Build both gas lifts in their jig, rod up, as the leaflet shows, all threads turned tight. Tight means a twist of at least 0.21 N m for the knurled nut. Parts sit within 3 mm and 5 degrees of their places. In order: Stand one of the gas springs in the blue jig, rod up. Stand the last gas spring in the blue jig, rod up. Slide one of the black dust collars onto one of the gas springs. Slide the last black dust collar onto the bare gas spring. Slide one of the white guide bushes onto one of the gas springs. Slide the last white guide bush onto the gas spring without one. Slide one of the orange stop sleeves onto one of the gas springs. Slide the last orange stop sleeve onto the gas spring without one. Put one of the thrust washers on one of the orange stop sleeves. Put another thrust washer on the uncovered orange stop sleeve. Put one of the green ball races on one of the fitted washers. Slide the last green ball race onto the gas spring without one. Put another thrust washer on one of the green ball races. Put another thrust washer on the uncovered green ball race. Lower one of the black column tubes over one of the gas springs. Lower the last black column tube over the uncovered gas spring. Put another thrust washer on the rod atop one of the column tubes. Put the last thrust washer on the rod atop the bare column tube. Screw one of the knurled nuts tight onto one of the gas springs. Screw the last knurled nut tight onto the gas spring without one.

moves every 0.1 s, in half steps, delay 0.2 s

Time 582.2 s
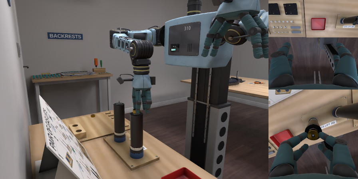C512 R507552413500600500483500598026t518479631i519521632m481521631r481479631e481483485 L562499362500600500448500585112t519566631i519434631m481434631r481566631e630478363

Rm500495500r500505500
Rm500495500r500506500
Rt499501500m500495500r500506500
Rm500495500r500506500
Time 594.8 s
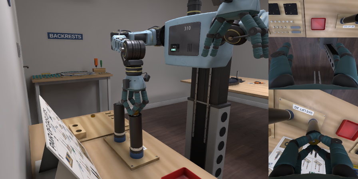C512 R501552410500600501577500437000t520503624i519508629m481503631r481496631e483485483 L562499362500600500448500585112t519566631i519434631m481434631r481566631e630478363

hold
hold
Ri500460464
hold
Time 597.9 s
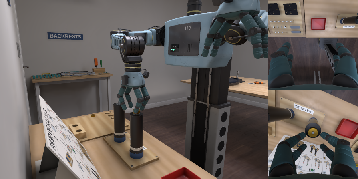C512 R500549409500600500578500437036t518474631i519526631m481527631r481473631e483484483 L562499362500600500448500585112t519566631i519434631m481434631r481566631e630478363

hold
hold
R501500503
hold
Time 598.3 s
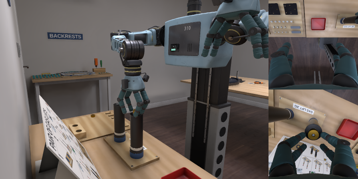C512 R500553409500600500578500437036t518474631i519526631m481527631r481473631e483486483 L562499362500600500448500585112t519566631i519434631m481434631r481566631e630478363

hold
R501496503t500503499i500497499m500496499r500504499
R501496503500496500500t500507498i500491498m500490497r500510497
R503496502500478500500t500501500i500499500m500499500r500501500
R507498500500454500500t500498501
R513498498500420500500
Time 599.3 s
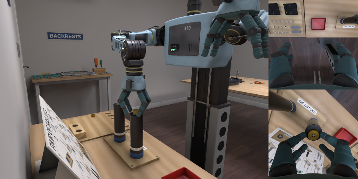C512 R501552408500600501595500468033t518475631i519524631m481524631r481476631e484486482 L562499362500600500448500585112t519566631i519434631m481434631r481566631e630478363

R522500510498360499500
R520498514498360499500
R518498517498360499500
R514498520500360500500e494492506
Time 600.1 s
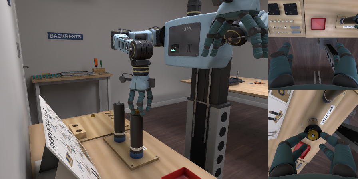C512 R507552411500600500537500593034t518475631i519525631m481525631r481475631e483484483 L562499362500600500448500585112t519566631i519434631m481434631r481566631e630478363

hold
hold
hold
hold
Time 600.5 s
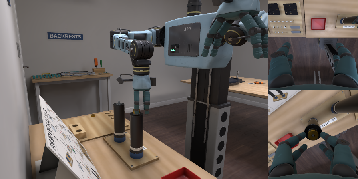C512 R508552413500600500496500600034t518475631i519525631m481525631r481475631e482484484 L562499362500600500448500585112t519566631i519434631m481434631r481566631e630478363

hold
Rt500505500i500495500m500495500r500505500
R501502503
Rt500506500i500495500m500495500r500505500
Rt500506500i500495500m500495500r500505500
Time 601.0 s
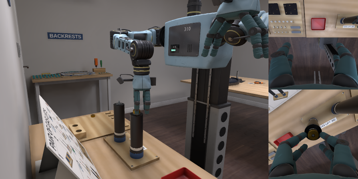C512 R508552413500600500495500600032t518476631i519524631m481524631r481476631e482484484 L562499362500600500448500585112t519566631i519434631m481434631r481566631e630478363

Rt500501500i500499500m500495500r500505500
Rm500495500r500505500
Rt500499499m500495500r500505500
Rm500495500r500505500
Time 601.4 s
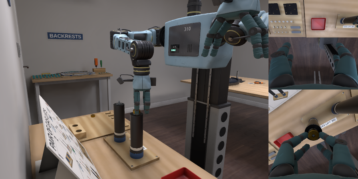C512 R508553413500600500495500600025t518480632i519522632m481517631r481483631e482484484 L562499362500600500448500585112t519566631i519434631m481434631r481566631e630478363

Rm500495500r500505500
Rm500495500r500505500
Rm500495500r500505500
Rm500495500r500505500
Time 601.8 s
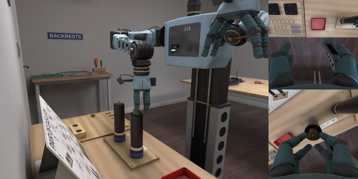C512 R508553413500600500495500600026t518479631i519521632m481512631r481488631e482484484 L562499362500600500448500585112t519566631i519434631m481434631r481566631e630478363

Rm500495500r500505500
Rt500507498i500488496m500490495r500509495
Rt500520492i500468485m500473482r500527482
R501498503500504500500t500531483i500455469m500460464r500539465
R502498501500522500500t500533480i500453464m500459460r500541460
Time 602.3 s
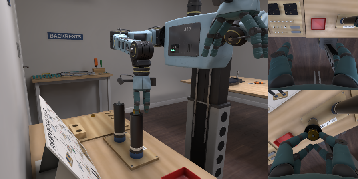C512 R508553413500600500495500600025t518480631i519521631m481506631r481494631e482484484 L562499362500600500448500585112t519566631i519434631m481434631r481566631e630478363

R502498497500548500500t500532481r500541461
R499498490500584500500e509498489
R495496485499614502500t500531482
R491496483499634502500
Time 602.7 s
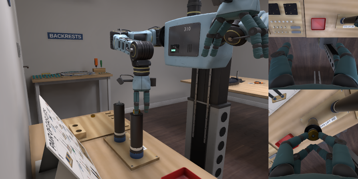C512 R508553413500600501501499600020t518482629i519518631m481504630r481495630e482484484 L562499362500600500448500585112t519566631i519434631m481434631r481566631e630478363

R486498485499644502500
R484498488497648501500
R480498491499648502500e506500494
R480498495499648502500
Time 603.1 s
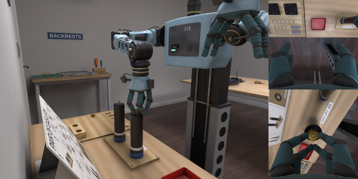C512 R507553410500600501558499582020t518482629i519518631m481504630r481495630e484485482 L562499362500600500448500585112t519566631i519434631m481434631r481566631e630478363

R478498501500648500500
R478498506500648500500
R478498510500648500500e493500508
R480498514500648500500
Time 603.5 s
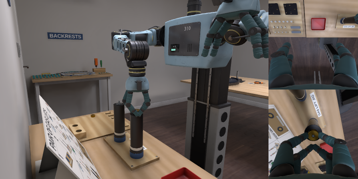C512 R503553408500600500600500504020t518482629i519518631m481504630r481495630e484485481 L562499362500600500448500585112t519566631i519434631m481434631r481566631e630478363

R483496518499648502500
R485498521499650502500
R490498524502646501500
R494498522500626500500e491500511
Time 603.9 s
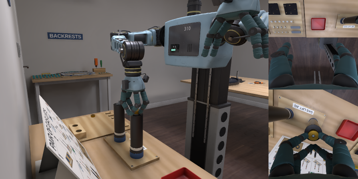C512 R500553409501600500572499430020t518482629i519518631m481504630r481495630e482486484 L562499362500600500448500585112t519566631i519434631m481434631r481566631e630478363

R498498520500600500500
R499496513500564500500
hold
hold
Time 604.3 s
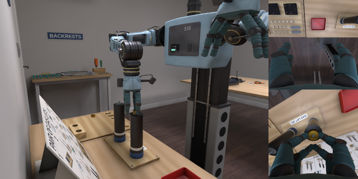C512 R498553412500600499508499400020t518482629i519518631m481504630r481495630e480486487 L562499362500600500448500585112t519566631i519434631m481434631r481566631e630478363

hold
hold
hold
hold
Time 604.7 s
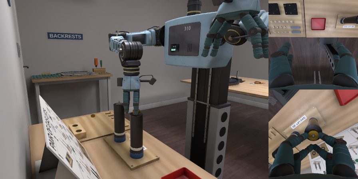C512 R498553413500600500493500400020t518482629i519518631m481504630r481495630e480486487 L562499362500600500448500585112t519566631i519434631m481434631r481566631e630478363

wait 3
R504496509501538498500
R505496515501574498500
R509496519501604498500
R509496519500610500500e495502509
R507496516500582500500
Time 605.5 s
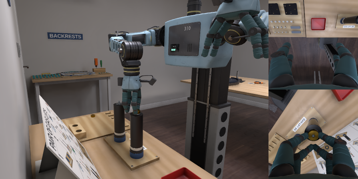C512 R499553414500600500472500404020t518482629i519518631m481504630r481495630e480487488 L562499362500600500448500585112t519566631i519434631m481434631r481566631e630478363

R506496510500548500500
Rt500531483i500453463
hold
hold
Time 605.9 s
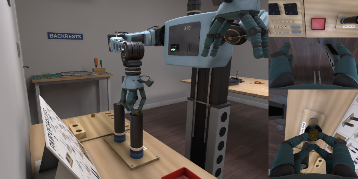C512 R500553416500600500435500424020t518482629i519518631m481504630r481495630e479487489 L562499362500600500448500585112t519566631i519434631m481434631r481566631e630478363

hold
R505496508501536498500
R510496511501574498500
R514496511500604500500
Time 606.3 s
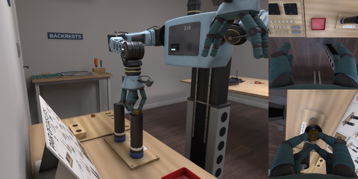C512 R500553416500600500433500426020t518482629i519518631m481504630r481495630e479487489 L562499362500600500448500585112t519566631i519434631m481434631r481566631e630478363

R516496512500610500500e500502500
R514496508500582500500
R508496507498548499500
hold
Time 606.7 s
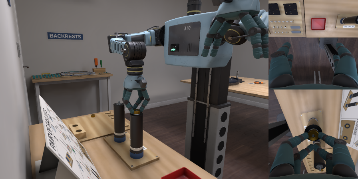C512 R502553417500600500405500469020t518482629i519518631m481504630r481495630e479488489 L562499362500600500448500585112t519566631i519434631m481434631r481566631e630478363

hold
hold
hold
R507496504500536500500
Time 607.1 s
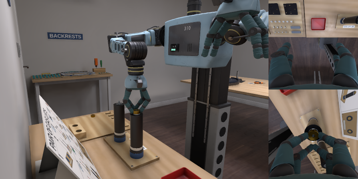C512 R502553417500600500402500482020t518482629i519518631m481504630r481495630e478488490 L562499362500600500448500585112t519566631i519434631m481434631r481566631e630478363

R513496505500574500500
R519496504500604500500
R519496500498610499500
R514496499498582499500e505502491
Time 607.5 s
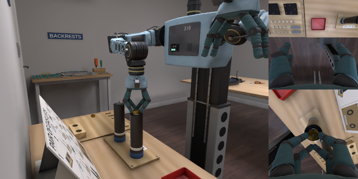C512 R503553417500600500400500497020t518482629i519518631m481504630r481495630e479488490 L562499362500600500448500585112t519566631i519434631m481434631r481566631e630478363

R509496501498548499500e503500495
hold
hold
R502496504
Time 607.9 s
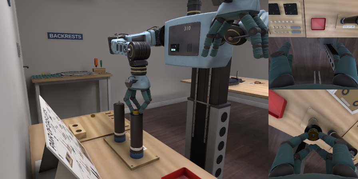C512 R505553417500600500410500544020t518482629i519518631m481504630r481495630e479490489 L562499362500600500448500585112t519566631i519434631m481434631r481566631e630478363

hold
hold
R504496500500526500500
R508496498500552500500
R510496494500574500500
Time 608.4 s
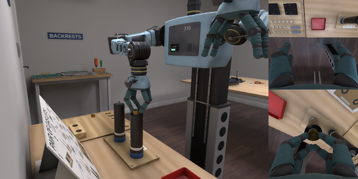C512 R505553417500600500412500547020t518482629i519518631m481504630r481495630e479490489 L562499362500600500448500585112t519566631i519434631m481434631r481566631e630478363

R509496493498580499500
R506496497497560501500
hold
R503496502
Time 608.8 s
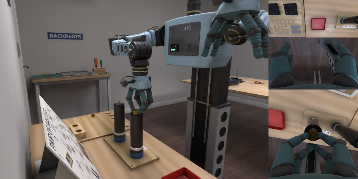C512 R506553416500600501435500576020t518482629i519518631m481504630r481495630e480491488 L562499362500600500448500585112t519566631i519434631m481434631r481566631e630478363

R501496503500504500500
R501496503
hold
hold
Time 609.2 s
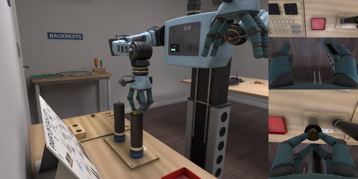C512 R507553415500600500443500582020t518482629i519518631m481504630r481495630e481492487 L562499362500600500448500585112t519566631i519434631m481434631r481566631e630478363

Rt500517493i500472486m500475484r500524484
R501494503498496499500t499500500i500501500m500501500r500501500
R499494506498478499500t500498500i500502500m500502500r500498500e496490502
R497494510497452501500t500496500i500504500m500504500r500496500
R490496513499414502500t501492500i500507500m500513500r500486500
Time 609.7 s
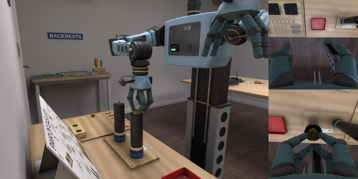C512 R507553415500600501443500582022t518481630i519519631m481505630r481495630e481492487 L562499362500600500448500585112t519566631i519434631m481434631r481566631e630478363

R485498514499382502500t500490501m500516501r500484501
R480498511500362500500t500496501i500502500m500514501r500486501e491488511
R476500509500352500500t500502501e492488509
R476500505500348500500m500504500r500496500e494486506
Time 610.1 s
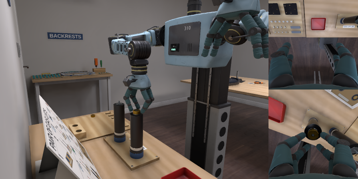C512 R505552417500600500412500547038t518472630i519526631m481519631r481481631e480490489 L562499362500600500448500585112t519566631i519434631m481434631r481566631e630478363

R477500500500348500500e498488499
R478498494500348500500e501488494
R480498491500348500500r500499500e504488489
R485498486500348500500
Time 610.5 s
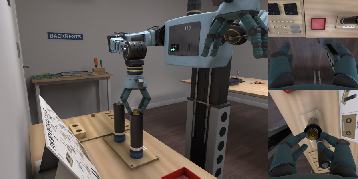C512 R501553417500600500406500467034t518475631i519525631m481524631r481476631e478488490 L562499362500600500448500585112t519566631i519434631m481434631r481566631e630478363

R487498483500348500500
R492498482500348500500
R496498479500348500500
R502498480498348499500e514494476
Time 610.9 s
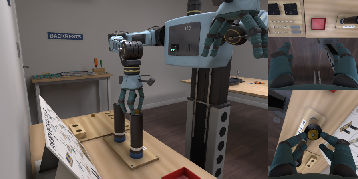C512 R499552414500600500461500408034t518475631i519525631m481525631r481475631e479486488 L562499362500600500448500585112t519566631i519434631m481434631r481566631e630478363

R508498479498348499500e515492479
R511498481497348501500e514494480
R515498483499348502500e516496481
R519500488499348502500e515496479
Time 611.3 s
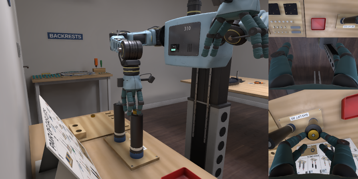C512 R499552411501600500542500409034t518475631i519525631m481525631r481475631e481486485 L562499362500600500448500585112t519566631i519434631m481434631r481566631e630478363

R521500492500348500500
R523500497500348500500
R525498501500348500500
R526498506500348500500e504496498
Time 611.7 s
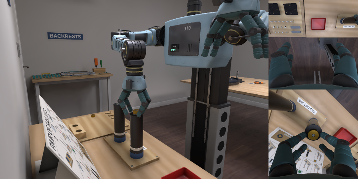C512 R502552408500600500595500470034t518475631i519525631m481525631r481475631e483485482 L562499362500600500448500585112t519566631i519434631m481434631r481566631e630478363

R523498511500348500500e502494497
R520498517500348500500e497494505
R518500520500348500500e495494504
R515500523498348499500e491496511
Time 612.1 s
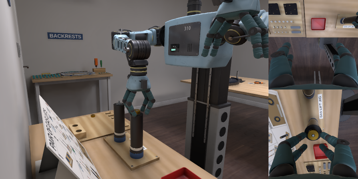C512 R505552409500600500586500551034t518475631i519525631m481525631r481475631e484485481 L562499362500600500448500585112t519566631i519434631m481434631r481566631e630478363

R512500523500352500500e491496511
R506498522500370500500e491496511
R502498520500396500500e492496509
R501498514500434500500
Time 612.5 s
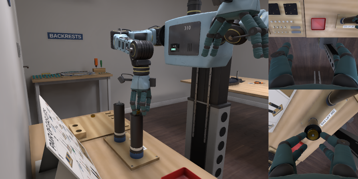C512 R508553412500600500521500598034t518475631i519525631m481525631r481475631e483484483 L562499362500600500448500585112t519566631i519434631m481434631r481566631e630478363

hold
hold
hold
hold
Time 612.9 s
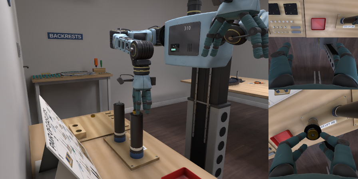C512 R508552414500600500485500599034t518475631i519525631m481525631r481475631e481483484 L562499362500600500448500585112t519566631i519434631m481434631r481566631e630478363

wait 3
R501500503
hold
hold
R500502500t500505500i500495500m500494500r500505500
hold
R500502500t500505500i500495500m500494500r500505500
Rt500505500i500495500m500494500r500505500
